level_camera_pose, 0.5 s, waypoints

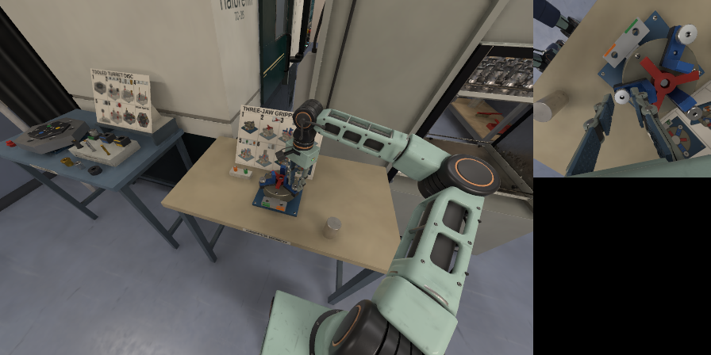R 114 516 458, 0 100 0, -67 0 75, 32. Base. Head 17 47. Camera 659, 0 73 69, 100 0 0
R528629365500600500433500575032 B500500500 E500500

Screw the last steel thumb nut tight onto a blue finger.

R528630364500600500406500465032
